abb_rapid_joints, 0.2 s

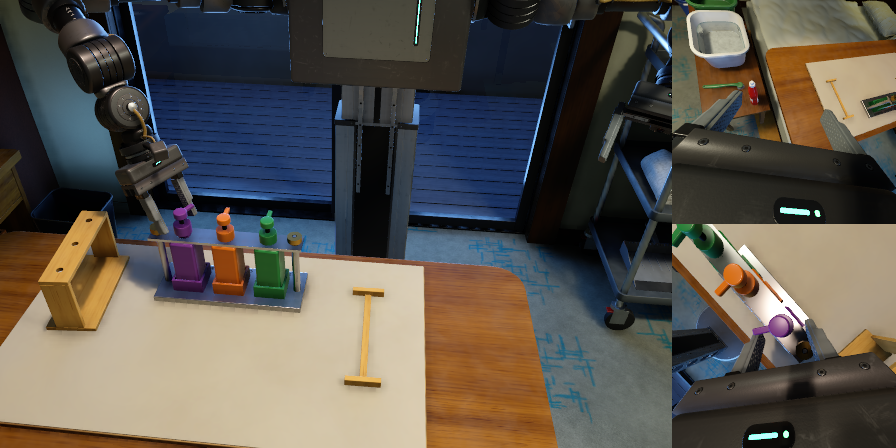R joints 104 64 -119 118 -48 2 -99, 476 -327 172, 21 37 -90, 87 -49 0, 57. L joints 58 93 -45 129 -50 -1 -75, 480 429 347, 69 -34 -64, -42 -91 3, 110. Torso joints 783. Base. Camera 1289 56 820, -79 -9 -61, -12 99 1
T_ROB_R: MoveAbsJ [104.1,64.4,-118.7,118.4,-48.2,1.7,-98.6], vmax, fine, tool0;
T_ROB_R: g_MoveTo 56.9;
T_ROB_L: MoveAbsJ [58.5,93.3,-45.2,128.7,-49.8,-0.7,-74.8], vmax, fine, tool0;
T_ROB_L: g_MoveTo 110.0;
Set_torso [782.9];
Set_base [0.0,0.0,0.0];

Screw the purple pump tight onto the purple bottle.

T_ROB_R: MoveAbsJ [106.3,65.7,-118.0,119.2,-50.4,3.3,-98.2], vmax, fine, tool0;
T_ROB_R: g_MoveTo 68.0;
T_ROB_L: MoveAbsJ [58.5,93.2,-45.2,128.6,-49.8,-0.7,-74.9], vmax, fine, tool0;
Set_base [-0.1,0.0,0.0];
